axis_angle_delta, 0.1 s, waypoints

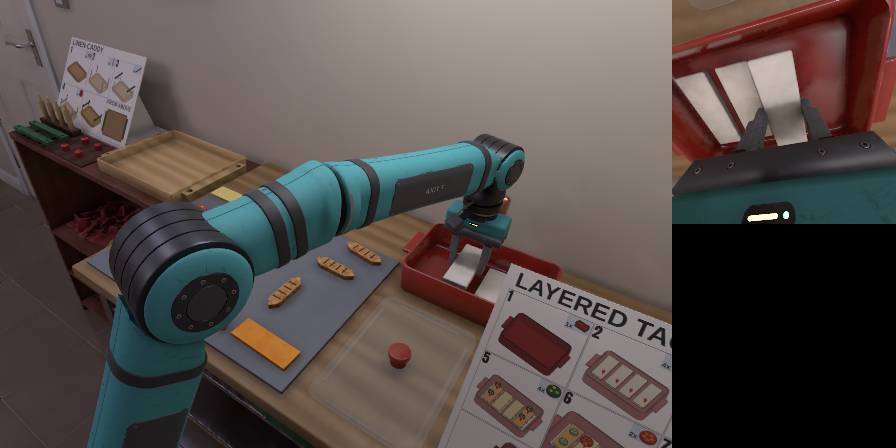R 829 45 58, 0 0 -100, -37 93 0, 47. Camera 208 -360 620, 48 67 -57, 82 -56 3

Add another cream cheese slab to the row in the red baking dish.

position: 0.0 0.0 -3.1; rotation: 0.56 -0.80 0.23 0.1; gripper: 4.4
